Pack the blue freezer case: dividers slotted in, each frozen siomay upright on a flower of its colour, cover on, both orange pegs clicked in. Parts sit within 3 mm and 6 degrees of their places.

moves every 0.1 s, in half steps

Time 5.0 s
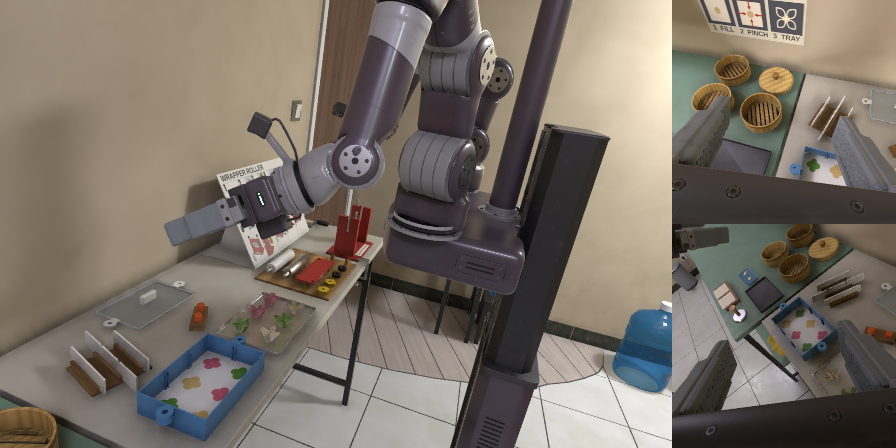C518 R497548465445549433432520571094e560458509 L459552382414550504515519597094e526458401

R502498501 L502498501
R501500506500504500500 L497504505499502497500
R503502514500508500500 L489516512499504494460
R504506522501516498500e504496501 L478532522498506492460
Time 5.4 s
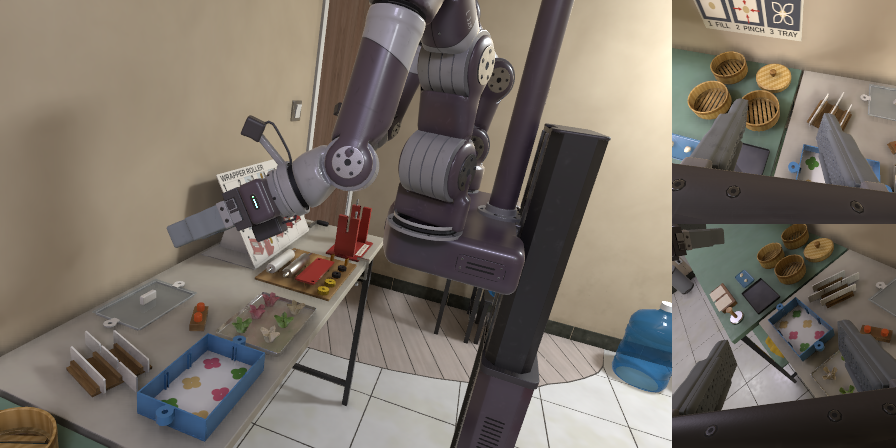C518 R498548467442549436436520574094e561458510 L457554384415553506518519597054e525459401

R505508532502522497500e506492499 L468548529498510489460
R503510538503528495500e513494499 L460560536498512484468
R505512544503534495500e523496498 L451572542498514482500
R508512546505536496500e524496497 L450576546496516481500
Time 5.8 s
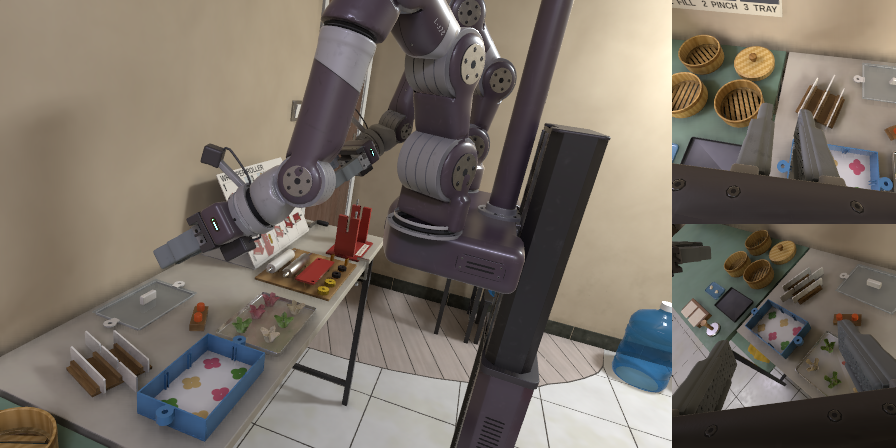C518 R498551475431553451454520587094e563456509 L447569391423563513530517594022e513465398

R511512548503536495500e518496495 L450578546497516479500
R512512551503536495500e511496495 L450576546497514479500
R512512551503538495500e506498494 L450576546497514479500
R513512549503538495500e507498493 L450576546497514479500
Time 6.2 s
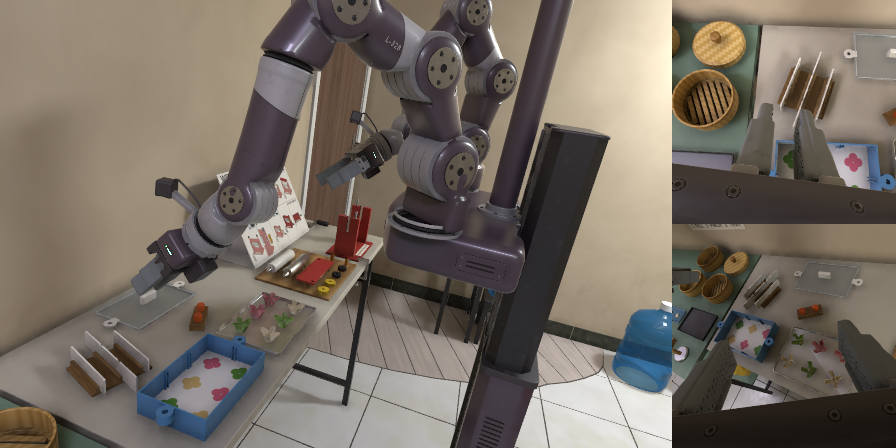C518 R501553485422557473480520596094e566455508 L436586401436574520543513590022e496476400

R515512550502536494500e504498493 L451576544496514481500e462532511
R516514552502536494500e504498498 L450576543496514481500e435562522
R518514553502536494500e499500490 L450576543497514479500e459534511
R519512551502538494500e495500489 L451576544497514479500
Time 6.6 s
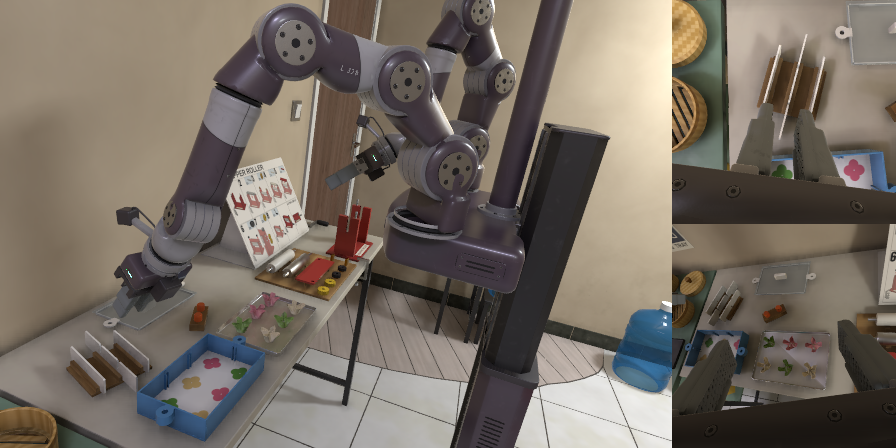C518 R504557496421561494508519598094e567455507 L425603410451584524554507584022e483489405

R520512549502538494500e498502489 L451576542496512481500e468540515
R522514550502536494500e497502491 L456570538497510483500
R523514552502536494500 L463562531496508485500
R525512550499536494500 L473546523498506489500
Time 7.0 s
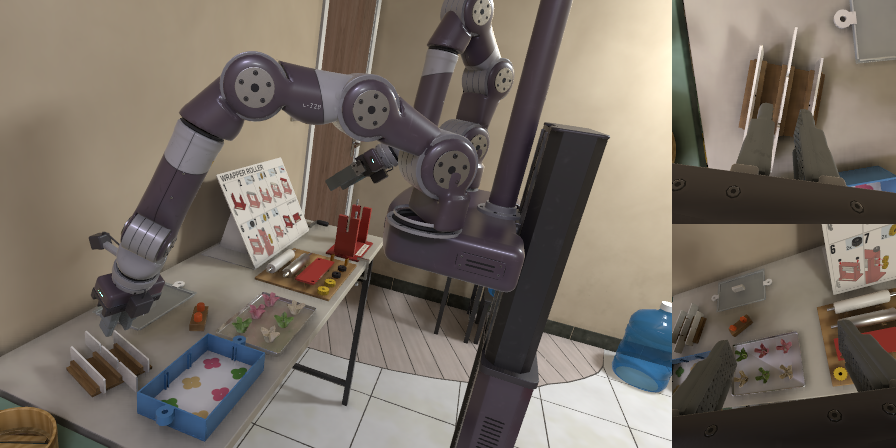C518 R508560507425564516535518592094e566455505 L416619418465590525561501580022e472504410

R526514551499538494500e493506493 L483532515499504494500
R527514549500538493500 L493516507499502497500
R530514549500536493500
R529514550499536494500
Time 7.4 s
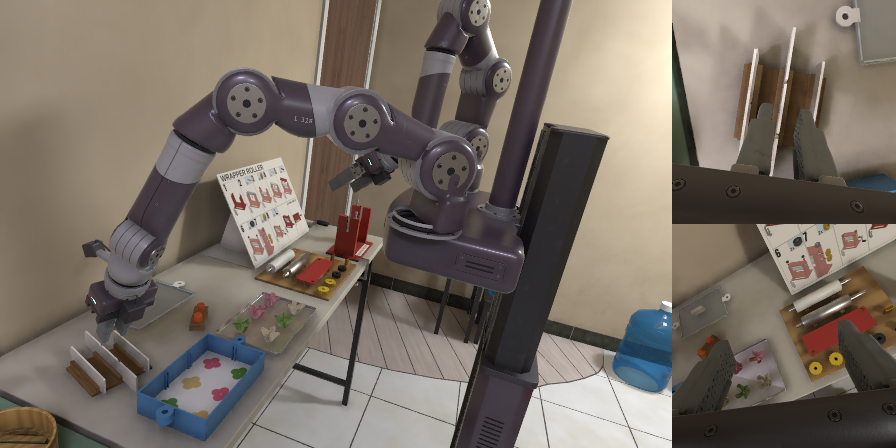C518 R514563518435568534559516579094e564456504 L414622419468591526562500579022e470509411

R529514550499536494500
R532514550497538493500
R533514548496536495500
R536514550496536495500
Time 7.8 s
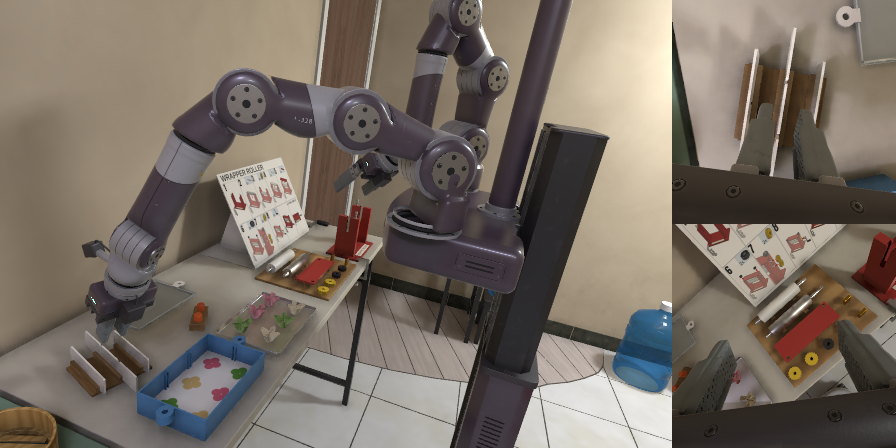C518 R520566528450572548579515560094e560457504 L414622419467591526562500579022e469510411

R538514551497536493500 L504498501
R537514549497536493500
R537514546496536495500e486506517
R540514548493536496500
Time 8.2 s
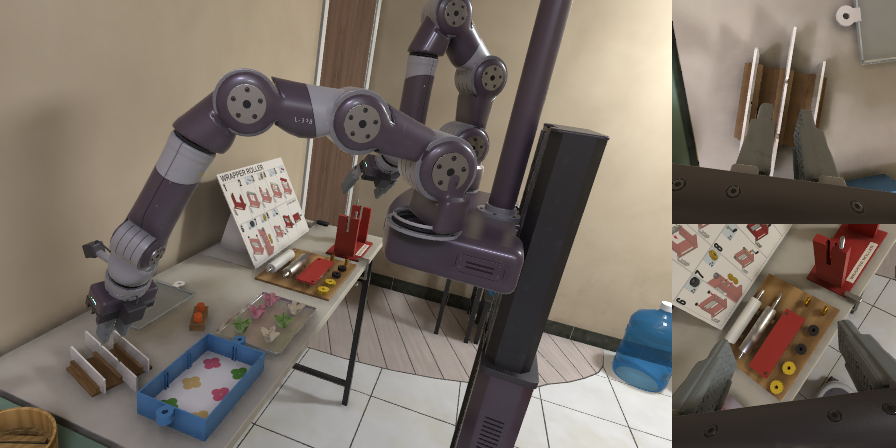C518 R527570539468576557593513536094e556458507 L414622419467591526562500579022e470510411

R542514549493536496500
R542516549496536495500
R543516548496536495500
R544516546493536496500
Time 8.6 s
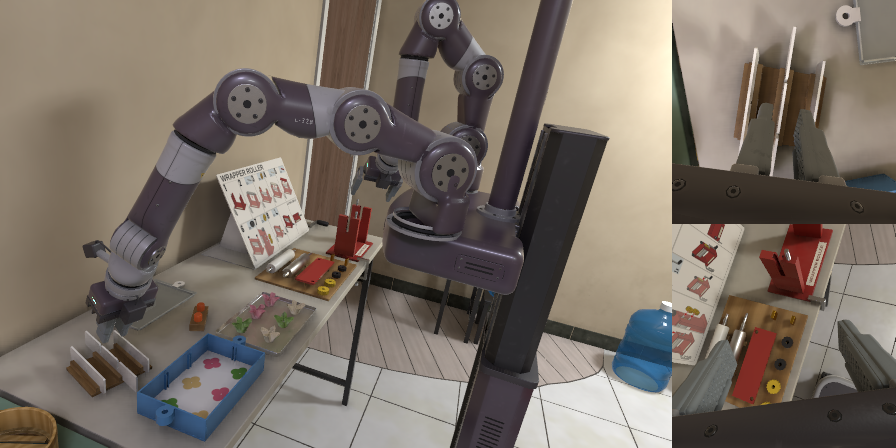C518 R536573549487579560599510509094e553459513 L414622419467591526562500579022e470510411

R546516547493536496500
R547516548493536496500
R549516549492536497500
R550516548494536498500
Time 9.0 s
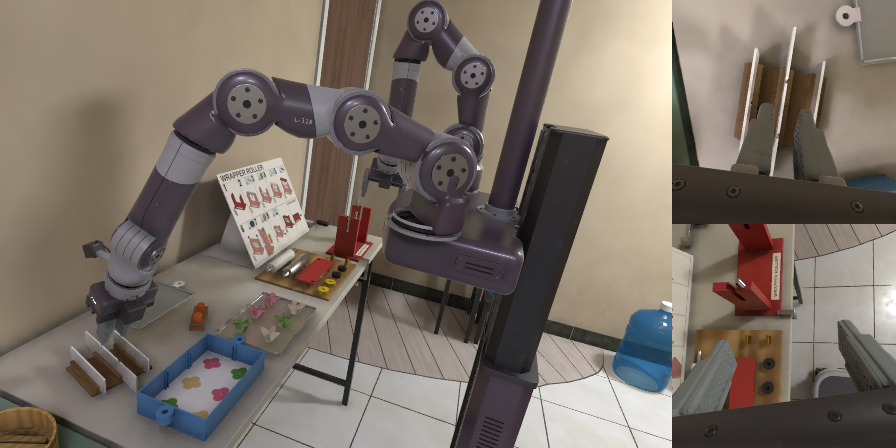C518 R546577560505583556598507481094e550460523 L414622419467591526562500579022e470510411

R550516548494534498500
R553516547492534497500
R553518547491536499500
R553518547491536499500
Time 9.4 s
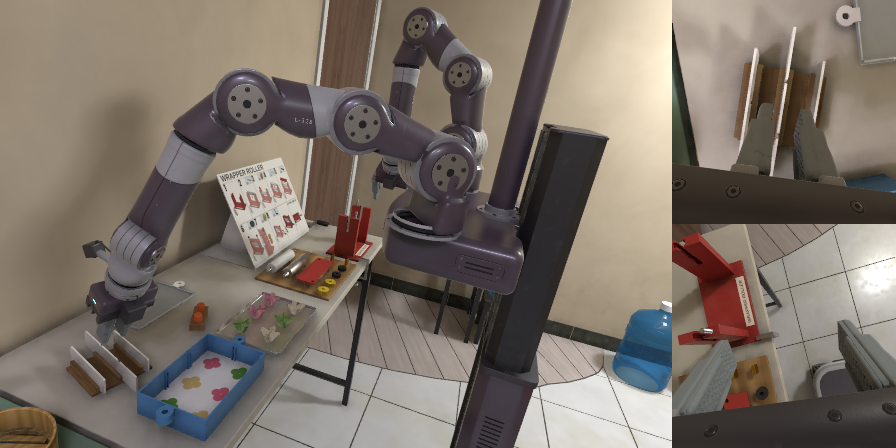C518 R557581570519586547589504455094e552463536 L414622419467591526562500579022e470510411

R553518550493534500500
R551516546493532500500
R548514539493528500500
R538512530496520499500
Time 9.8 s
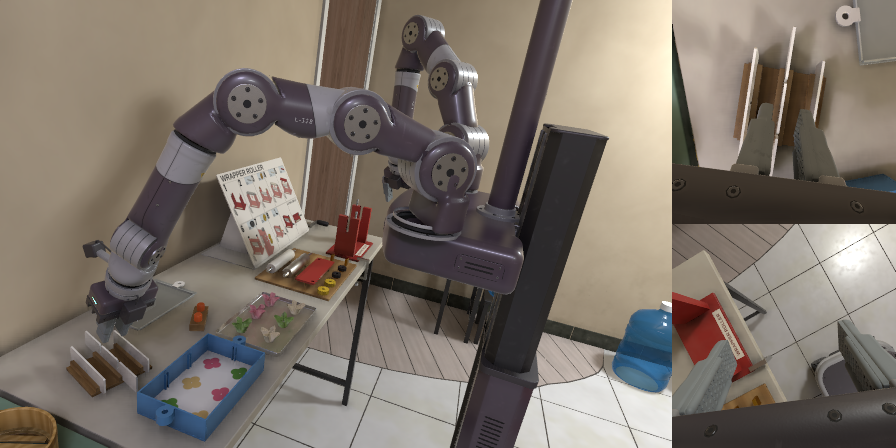C518 R568585579529589535577500436094e554464552 L414622419467591526562500579022e470510411

R527508520500514500500
R516504508500508500500
hold
R503498499
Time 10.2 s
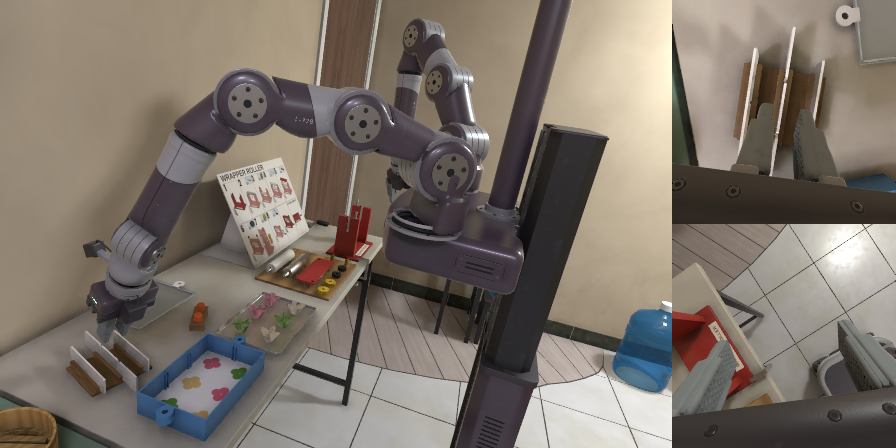C518 R570586581531589533574500432094e555466557 L414622419467591526562500579022e470510411

hold
R502500501
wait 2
L502496501
hold
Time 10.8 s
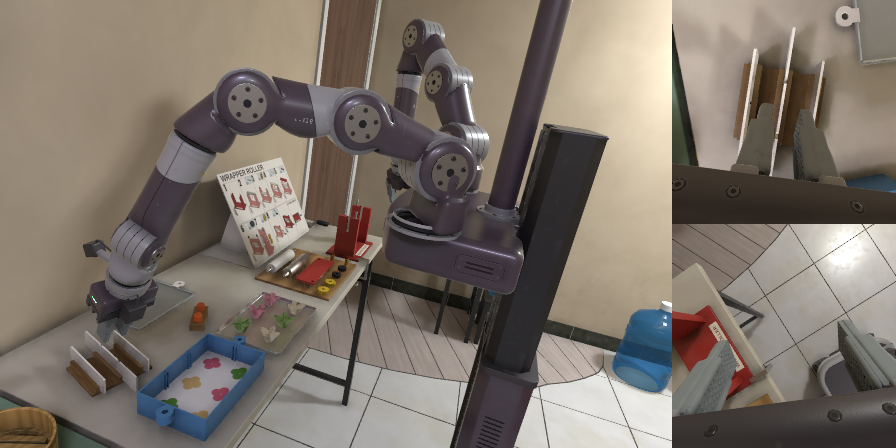C518 R570586581531589534574500432094e555466557 L414622419467591526562500579022e470509411

hold
hold
L503510499
L502524501
L500538500500498500500
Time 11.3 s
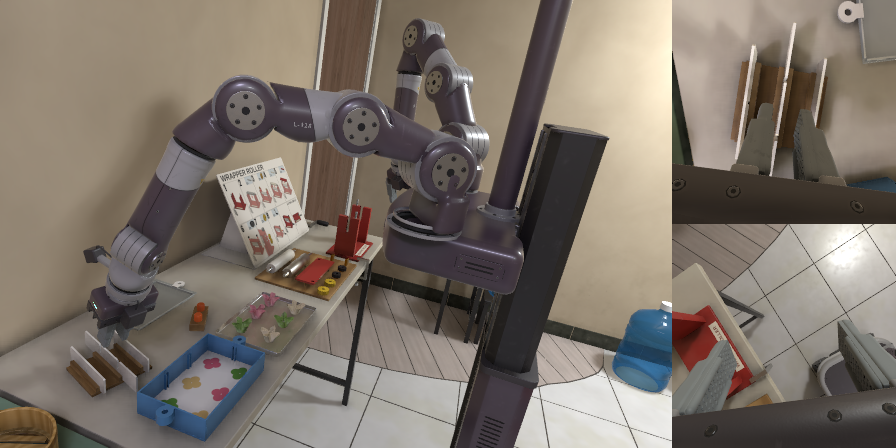C518 R570586581531589534574500432094e555466557 L414625419467591526562500579022e469512411

L497544501
L498544503
L495534504
L494526506
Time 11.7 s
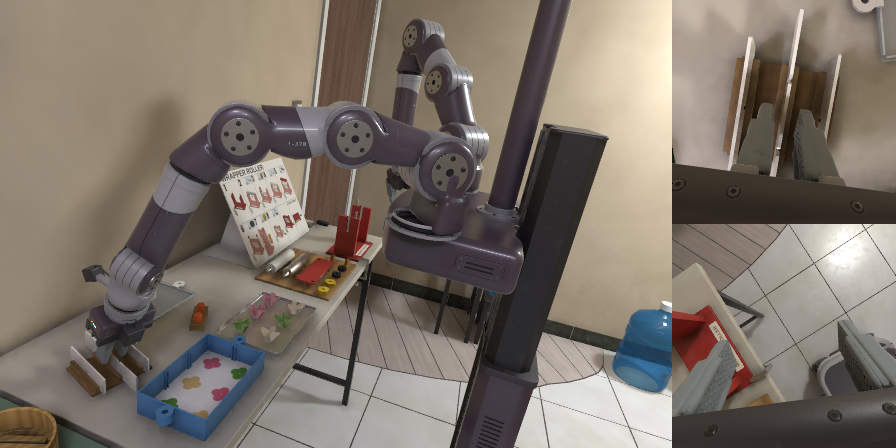C518 R570586581531589534574500432094e555466557 L413635420468591526561500579022e468521412

L494520506
L498510503
hold
hold
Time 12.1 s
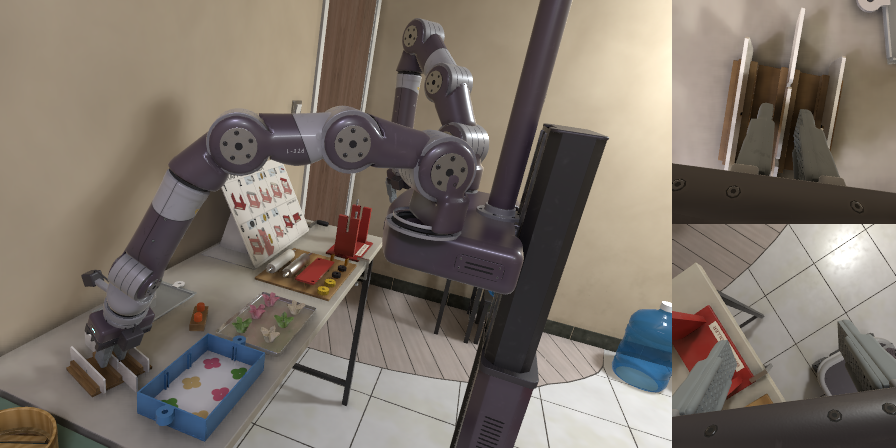C518 R570586581531589534574500432094e555466557 L412637420467591525561500579022e468524412

hold
hold
L503498499499500502478
hold
hold
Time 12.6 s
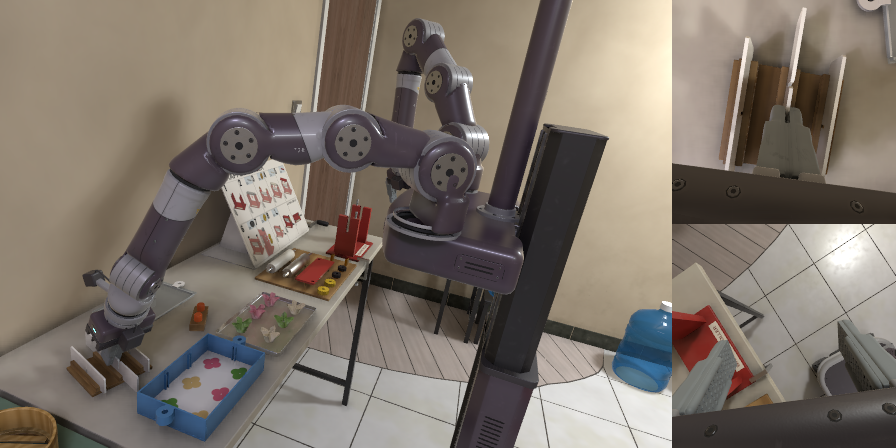C518 R570586581531589534574500432094e555466557 L413637420467591525561501579002e468524412

hold
hold
hold
R503500499 L500482500
L500466500
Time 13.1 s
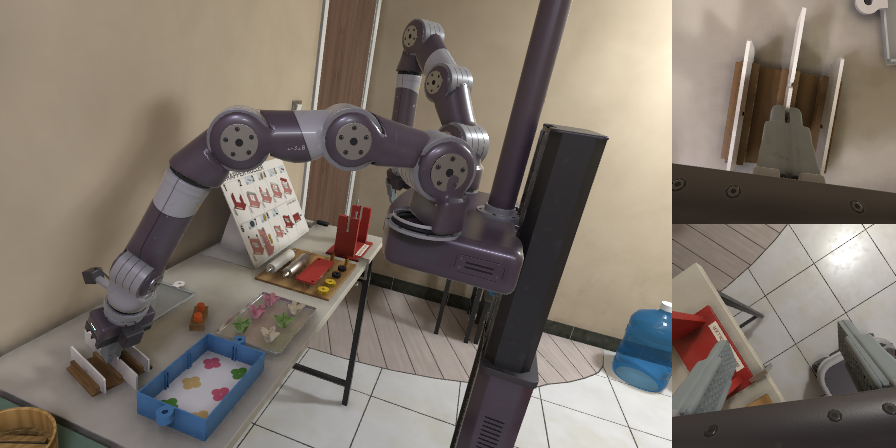C518 R570586581531589534574500432094e555466557 L412634420466591525561501579002e468523412

L504448501500498500500
L509438501501494498500
L517448499501484498500
L524468497502474501500
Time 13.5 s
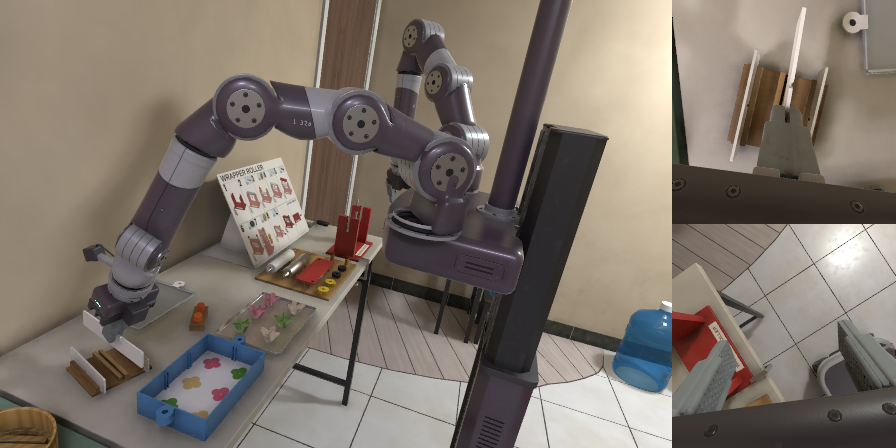C518 R570586581531589534574500432094e555466557 L414624420464591522554500584002e469511413

L529484495502468501500
L530490494500464500500
L530494494500464500500
L532496495501466498500
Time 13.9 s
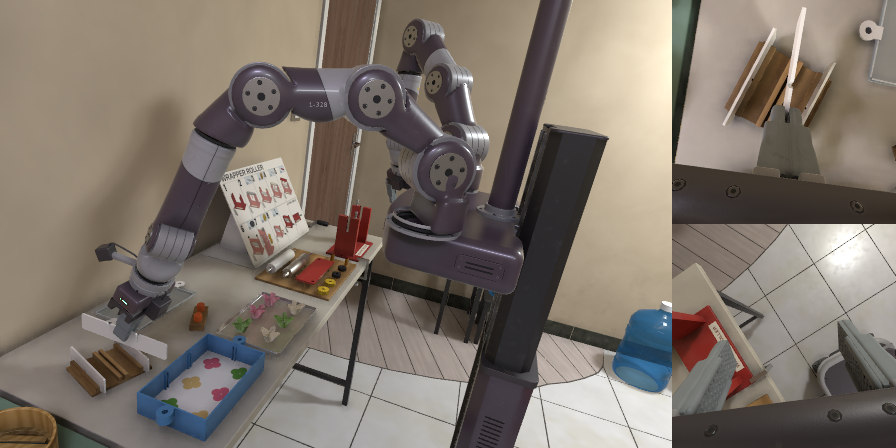C518 R570586581531589534574500432094e555466557 L420622419459591512530500595002e474507416

L532496495501464498500
L532498495500464500500
L532500495500464500500
L532500495500464500500
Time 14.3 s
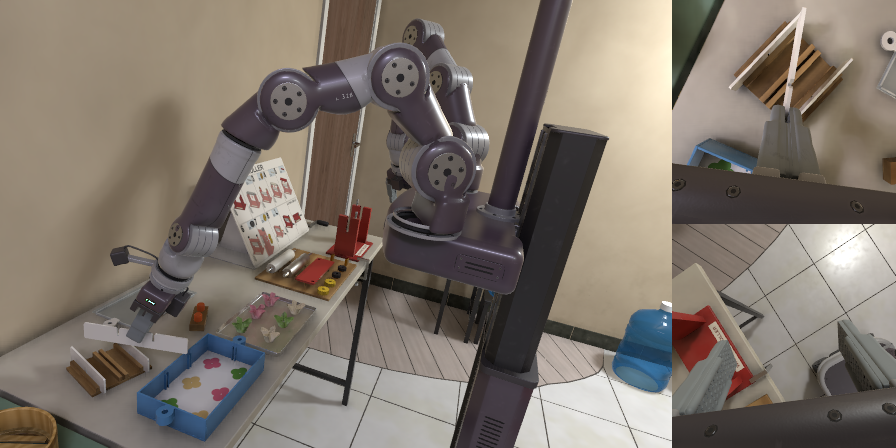C518 R570586581531589534574500432094e555466557 L426622418457590501503500600002e484508420

L534500496501464498500
L535502494501464498500
L535502494500464500500
L535500494500466500500e546518518
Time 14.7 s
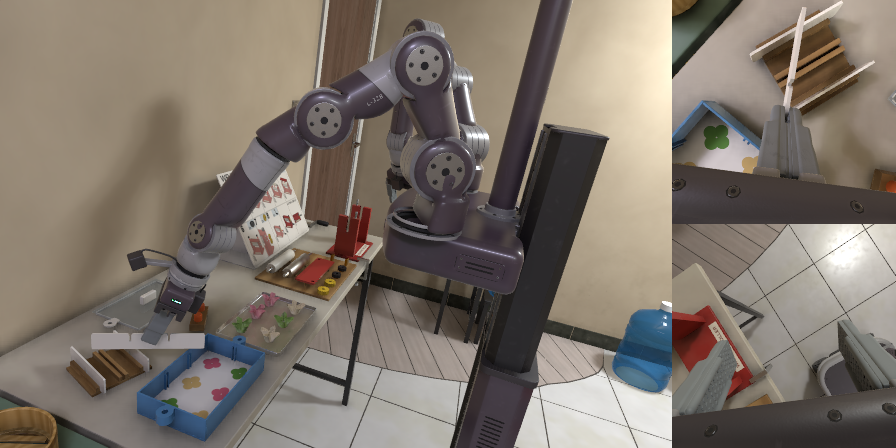C518 R570586581531589534574500432094e555466557 L433622417459591490476500597002e497513424

L535500494500464500500e519500515
L533502493500464500500e504492515
L533502493500464500500e503492514
Re500500500 L532498495500464500500e501490513
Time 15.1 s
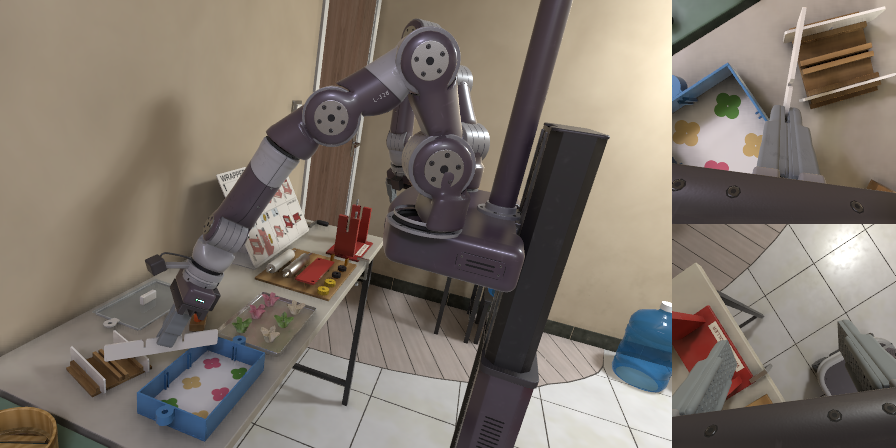C518 R570586581531589533574500432094e555466558 L440622416463590479451500587002e501512427

L535498494500464500500e503492514
Re501500498 L535500494501464498500e499492512
L535500494503464499500e497494512
Re500500500 L534502496500464500500e495492511
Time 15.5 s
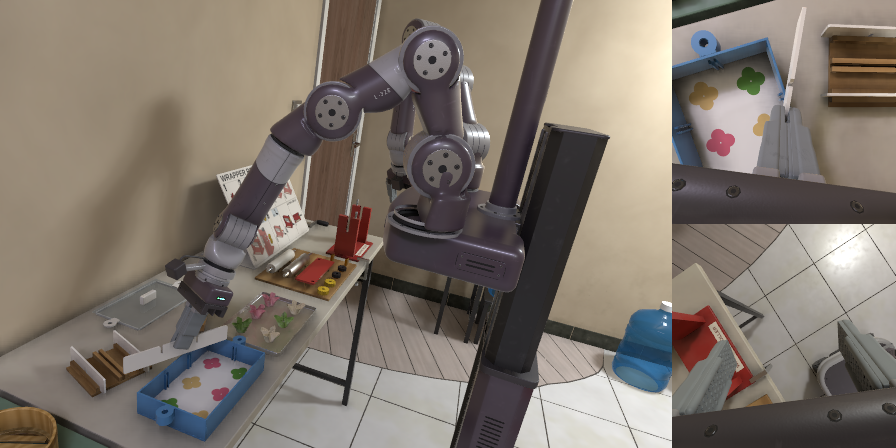C518 R570586581531589534574500432094e555466558 L447622415470591470430500571002e501510429

Re501500498 L534500496500464500500e492490512
L535500494500464500500e492492512
Re500500500 L535500494500464500500e489492509
Re501500498 L535500494500464500500e486492510
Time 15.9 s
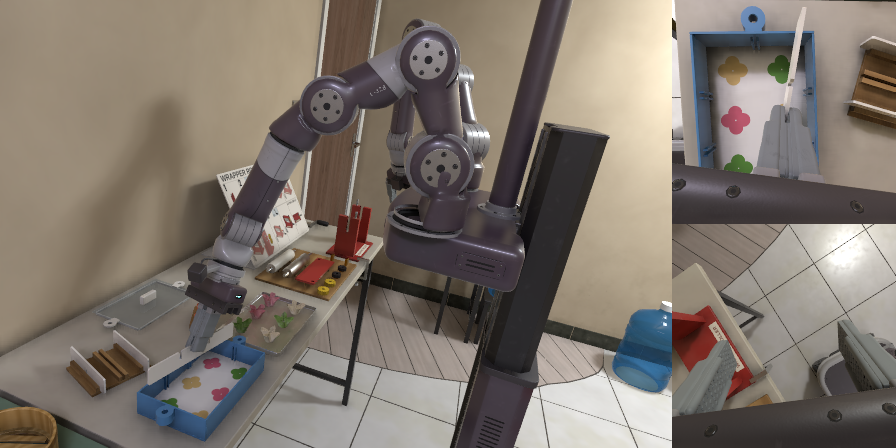C518 R570586581531589533574500432094e555466558 L454622414479590463413500549002e499508432

L529500495500468500500e487494508
Re501500498 L524502497501476498500e487494506
L518504498501482498500e491498503
L514502497500488500500e499500502
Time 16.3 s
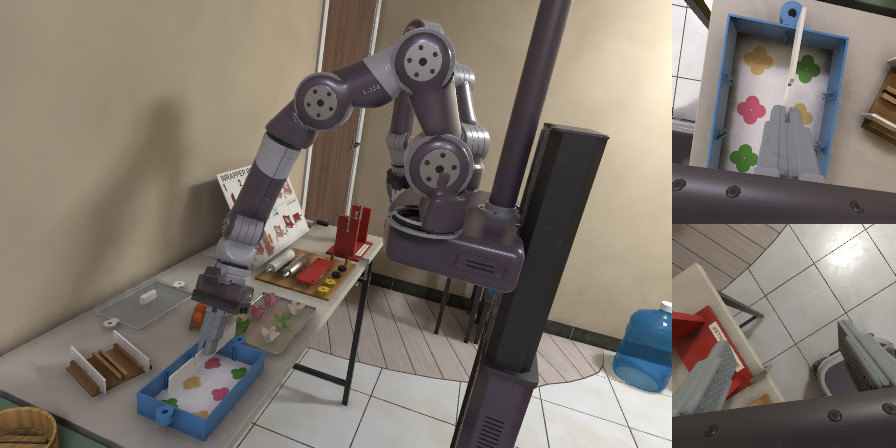C518 R570586581531589534574500432094e555466558 L459623413486591460406500533002e497507433

Le500500500
L504500498500498500500
hold
hold
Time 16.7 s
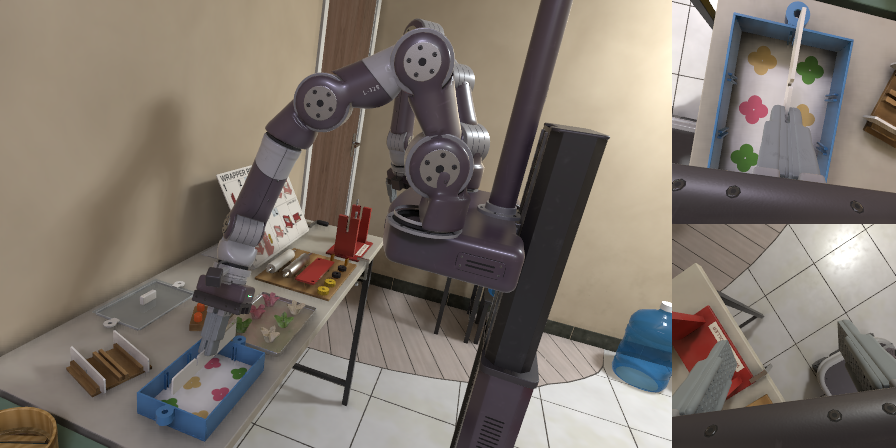C518 R570586581531589533574500432094e555466558 L459623413487590459405500532002e497508433

hold
hold
hold
L502498497
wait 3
L503502499
